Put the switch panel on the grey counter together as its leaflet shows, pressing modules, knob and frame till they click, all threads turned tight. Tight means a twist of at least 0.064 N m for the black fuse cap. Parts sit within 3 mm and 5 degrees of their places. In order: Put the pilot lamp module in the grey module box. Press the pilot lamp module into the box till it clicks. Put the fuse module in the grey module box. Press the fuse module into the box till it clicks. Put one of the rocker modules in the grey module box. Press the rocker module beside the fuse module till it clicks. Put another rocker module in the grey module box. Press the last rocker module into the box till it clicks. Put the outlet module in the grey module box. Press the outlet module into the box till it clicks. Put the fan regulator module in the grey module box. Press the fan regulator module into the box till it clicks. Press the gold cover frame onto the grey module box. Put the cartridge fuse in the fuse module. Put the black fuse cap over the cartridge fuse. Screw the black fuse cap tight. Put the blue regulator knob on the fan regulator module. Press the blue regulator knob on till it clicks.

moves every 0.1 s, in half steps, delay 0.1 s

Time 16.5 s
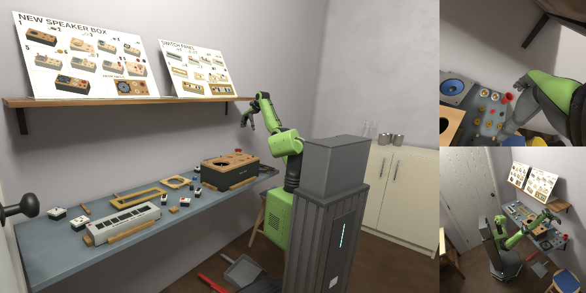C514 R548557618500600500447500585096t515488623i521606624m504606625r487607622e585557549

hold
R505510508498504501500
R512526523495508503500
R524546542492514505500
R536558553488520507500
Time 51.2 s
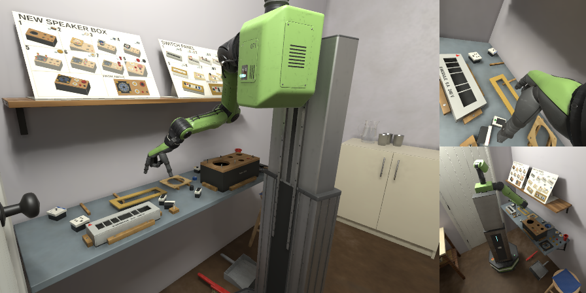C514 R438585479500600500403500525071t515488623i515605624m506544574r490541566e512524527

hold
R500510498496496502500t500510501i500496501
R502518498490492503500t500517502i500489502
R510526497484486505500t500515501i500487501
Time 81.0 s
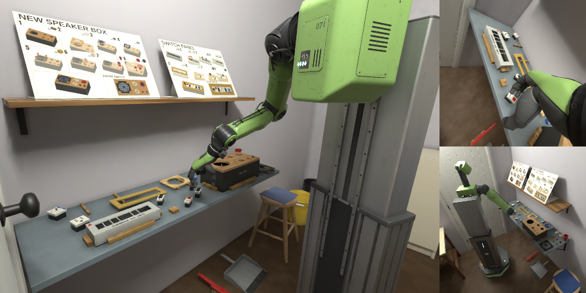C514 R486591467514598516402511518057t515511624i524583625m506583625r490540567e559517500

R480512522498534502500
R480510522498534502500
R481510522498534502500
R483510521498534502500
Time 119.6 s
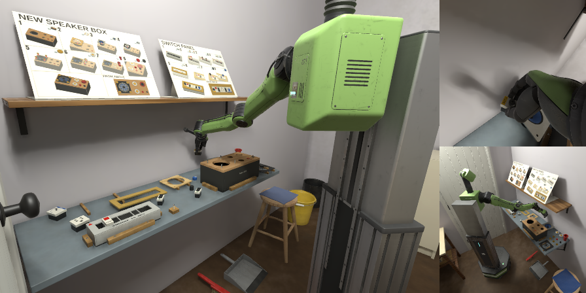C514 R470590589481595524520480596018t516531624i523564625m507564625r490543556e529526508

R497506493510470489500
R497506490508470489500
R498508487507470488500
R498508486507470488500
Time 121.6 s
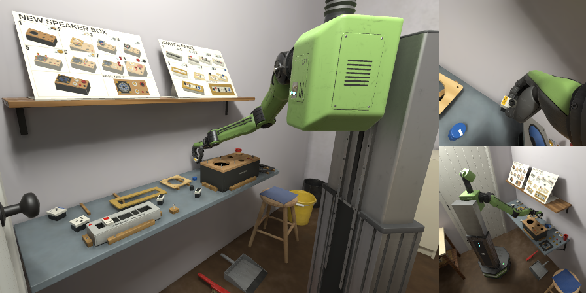C514 R471598574490594533436469570018t516531624i523564625m507564625r490543556e552527513

E417501
E391502
E382502
E391502
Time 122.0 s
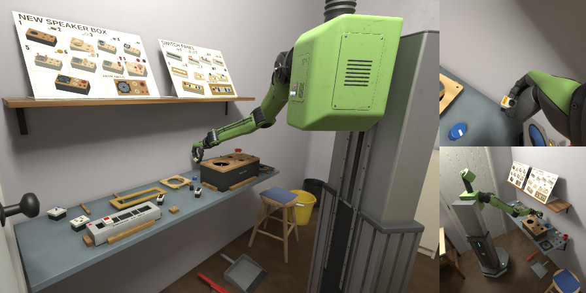C514 R471598574490594533436469570018t516531624i523564625m507564625r490543556e552527513

E418501
hold
hold
hold
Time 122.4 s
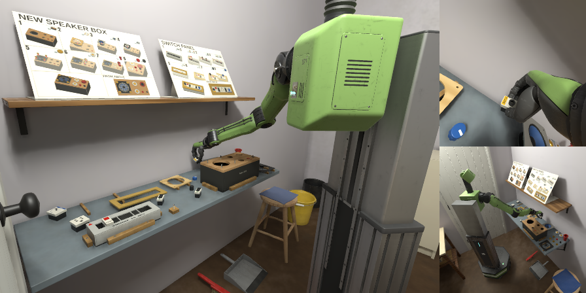C514 R471598574490594533436469570018t516531624i523564625m507564625r490543556e552527513

hold
hold
Rt502530488
hold
B500500501
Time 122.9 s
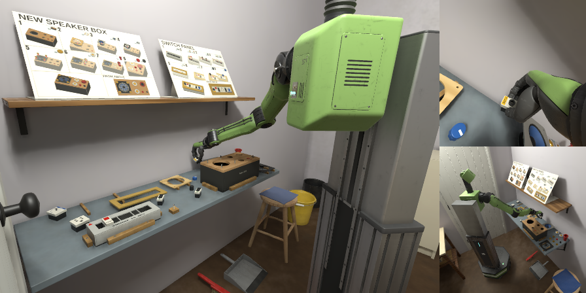C514 R471598574490594533436469570018t515531624i523564625m507564625r490543556e552527513

B500500509
B500500521
R496498498 B500500534
R495498496 B500500545
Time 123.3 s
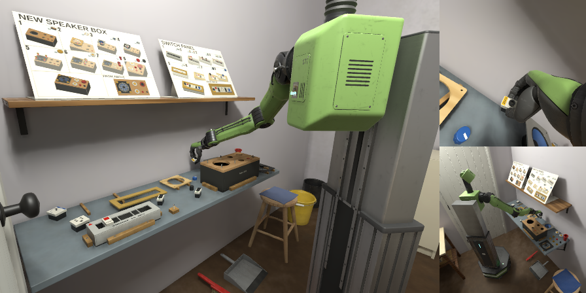C514 R465598569489594532433469568018t515530624i523564625m507564625r490543556e546527511

B500500555
R499500497 B500500563
R498500499 B500500569
B500500574
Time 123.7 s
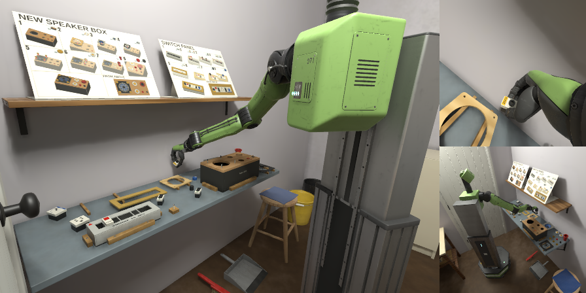C514 R437597547484594530423469555018t515530624i523564625m507564625r490543556e526527503

R500500497 B500500577
R500500497 B500500577
B500500576
B500500573
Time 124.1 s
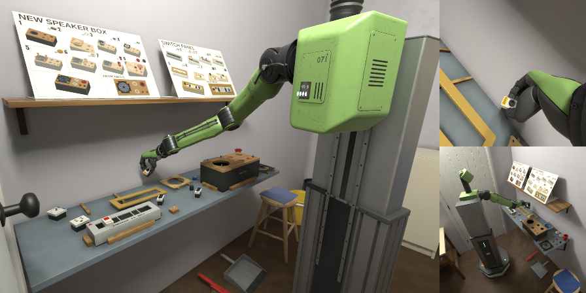C514 R411598514478594526413469539018t515530624i523564625m507564625r490543556e510527492

B500500568
B500500560
R501498502 B500500551
B500500541
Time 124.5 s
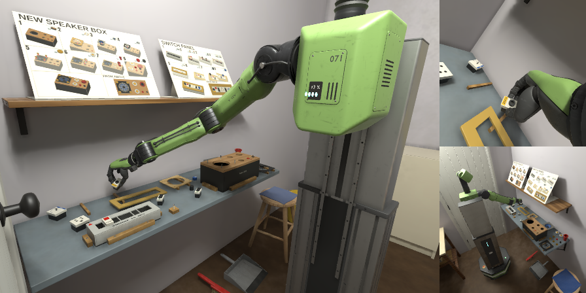C514 R390598474473594521407469518018t515530624i523564625m507564625r490543556e490527472

B500500530
R502500504 B500500518
R503500505i499486495m498486494 B502500506
B511500500
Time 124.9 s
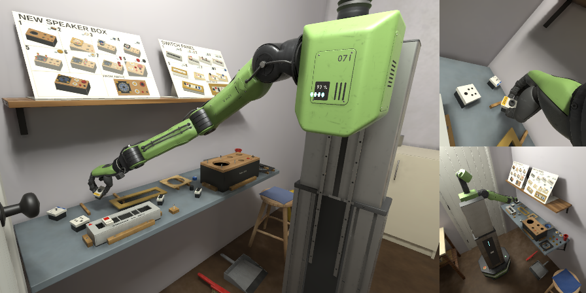C514 R385598459471594519406469511018t515530624i523564625m507564625r490543556e486527467

B525500499
B539500500
B549500500
B556500500
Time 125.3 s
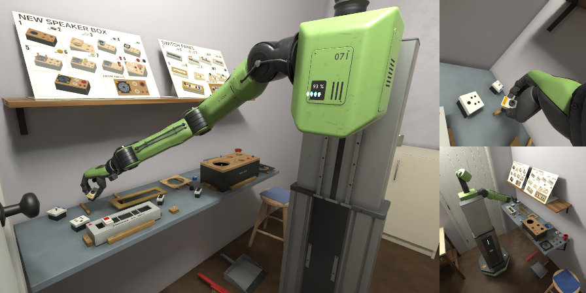C514 R377597451471594518406469511018t514530624i524564625m505564625r490543556e476527456

B558500500
B554500500
B546500500
B535500500
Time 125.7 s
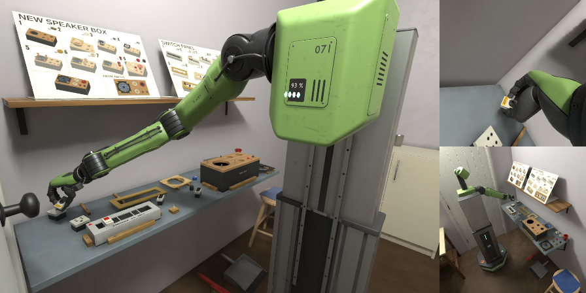C514 R360598432471594519406469511018t514530624i524564625m505564625r490543556e460527439

B520500500
B507500497
Rt504531487 B500500489
B499500482
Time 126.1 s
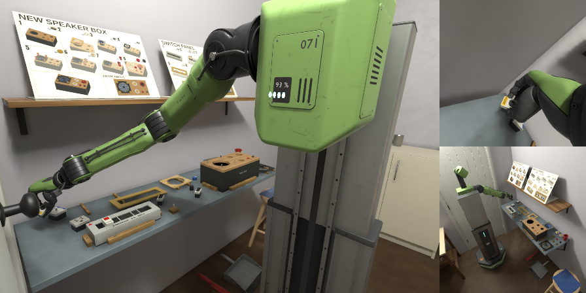C514 R355598427471594519406469511018t514530624i524564625m505564625r490543556e456527435

B499500485
hold
hold
hold
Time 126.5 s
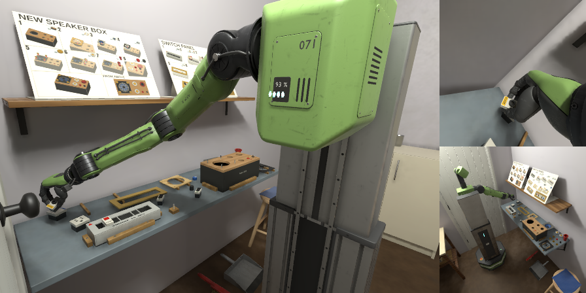C514 R358598435472594519406469515018t514530624i524564625m505564625r490543556e459527439

hold
hold
hold
R502498504501492502500
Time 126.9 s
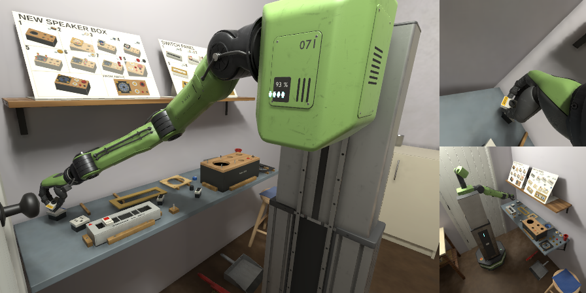C514 R358598435472594519406469515018t514530624i524564625m505564625r490543556e459527439

R505494509499482503500
R508490511497474504500
R512486510495468503500
R517486502493466499500
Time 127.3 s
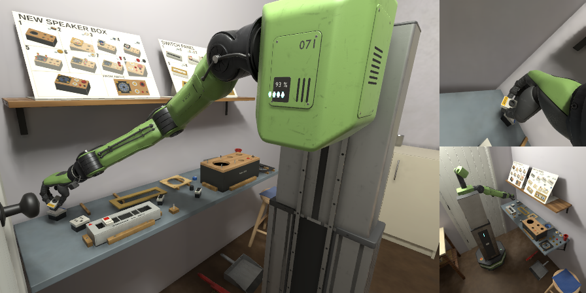C514 R359596436468594514405467501018t514530624i524564625m505564625r490543556e460521444

R522488495494466497500t505531487m500487495
R529490491495466494500
R533490490493466490500
R536492488492466489500
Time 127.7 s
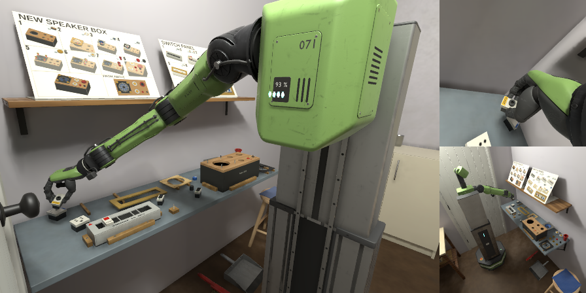C514 R364594435469595501407470478018t515530624i525564625m506564625r490543556e460513450

R540494486493468486500
R546494485492470484500
R549494486491470482500
R553494486492472480500
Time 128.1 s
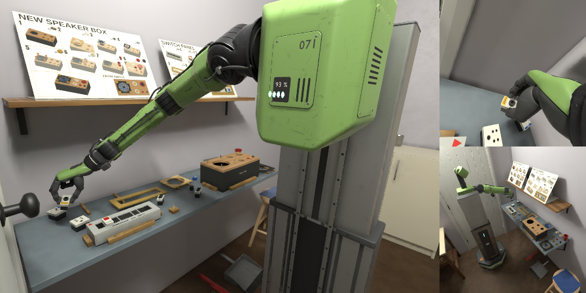C514 R372593432478597491411476460018t515530624i525564625m506564625r490543556e459507452

R555494485493474479500t505530487
R558494486492474477500
R559494487492474475500
R560494489493474474500
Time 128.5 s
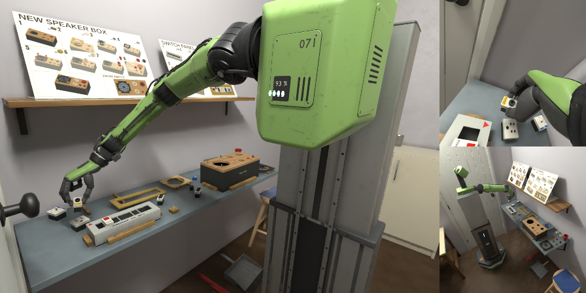C514 R386592428499598481420488442018t515531624i525564625m506564625r490543556e457498453

R559492492493478474500
R551492494495482478500
R540492495495486482500
R523494497
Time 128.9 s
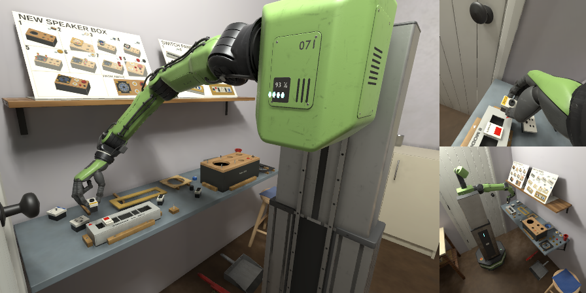C514 R398591427519596479428499430018t516531624i525564625m506564625r490543556e454493452

hold
R500498500502500499500
hold
hold
